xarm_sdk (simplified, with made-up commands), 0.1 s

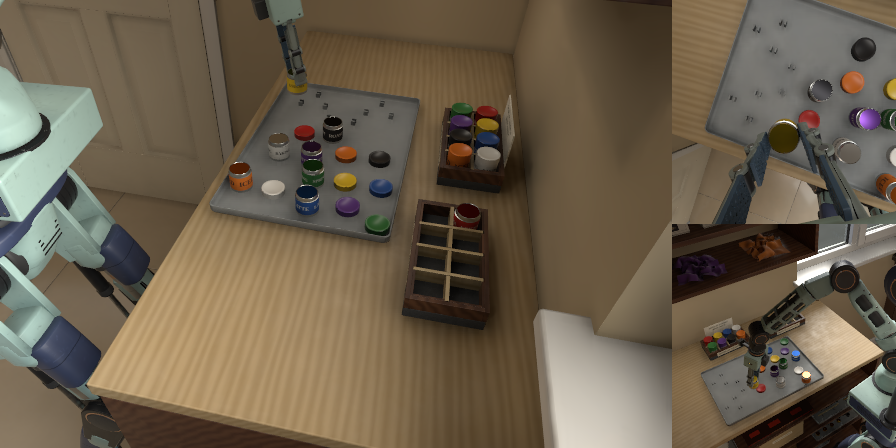R 420 397 138, 16 9 -98, 48 -87 0, 42. Base. Camera 613 -589 637, -7 72 -69, 99 12 3
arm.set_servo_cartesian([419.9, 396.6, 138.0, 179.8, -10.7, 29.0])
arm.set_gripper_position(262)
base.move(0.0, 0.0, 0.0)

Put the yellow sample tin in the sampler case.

arm.set_servo_cartesian([456.5, 353.8, 137.4, 180.0, -10.4, 30.6])
arm.set_gripper_position(201)
base.move(0.1, 0.0, 0.0)
